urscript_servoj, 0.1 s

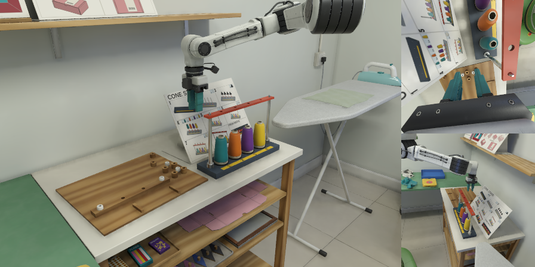R joints 66 86 -107 115 79 -77 -18, 792 -136 1041, -1 0 -100, -94 35 1, 30. Torso joints 583. Base. Camera 218 853 1396, 45 -81 -38, -88 -48 -2
servoj([1.1441, 1.5062, -1.8649, 2.0118, 1.3866, -1.3381, -0.3154])
rq_move(173)
set_torso([0.583])
set_base([0.000, 0.000, 0.0000])

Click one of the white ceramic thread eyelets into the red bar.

servoj([1.0360, 1.4406, -1.9089, 1.9289, 1.3272, -1.3087, -0.2755])
